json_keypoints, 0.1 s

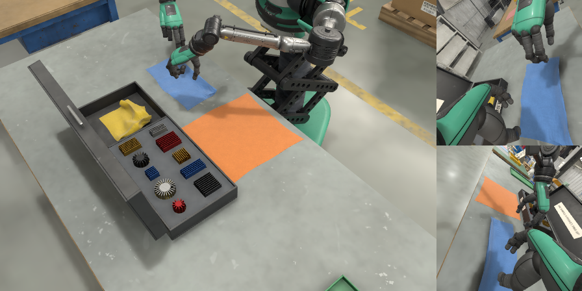R 541 -66 117, 0 0 -100, 40 91 1, 46, tips 15 16 124, 24 77 125, 6 77 125, -10 40 66, -22 39 59. L 624 99 112, 0 1 -100, -57 82 1, 46, tips 15 -17 124, 24 -77 126, 7 -77 125, -10 -40 66, -21 -39 59. Base. Camera 1173 1021 1003, -38 -52 -76, -79 61 -2
{"right": {"points": [540.3, -66.6, 237.2, 527.6, -96.0, 117.0, 554.1, -35.9, 117.4], "thumb": [14.6, 16.4, 124.2], "index": [23.6, 77.2, 125.5], "middle": [6.5, 76.9, 125.0], "ring": [-9.5, 40.0, 66.2], "little": [-21.5, 38.7, 59.1]}, "left": {"points": [623.1, 97.2, 232.3, 604.7, 125.8, 112.6, 642.3, 72.0, 112.0], "thumb": [15.3, -16.7, 124.0], "index": [23.7, -77.2, 125.6], "middle": [6.5, -77.4, 125.3], "ring": [-10.2, -40.3, 65.7], "little": [-21.1, -39.5, 59.5]}, "base": [0.0, 0.0, 0.000]}

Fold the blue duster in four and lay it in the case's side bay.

{"right": {"points": [542.0, -58.6, 232.7, 532.7, -89.3, 112.5, 552.2, -26.7, 112.9], "thumb": [14.6, 16.3, 124.2], "middle": [6.4, 76.5, 125.0], "ring": [-9.6, 40.0, 66.3], "little": [-21.1, 38.8, 58.9]}, "left": {"points": [638.6, 81.5, 226.8, 624.1, 112.2, 107.2, 654.3, 54.1, 106.5], "thumb": [15.3, -16.6, 124.0], "ring": [-10.2, -40.3, 65.6], "little": [-20.8, -39.5, 59.6]}, "base": [0.1, 0.0, 0.000]}
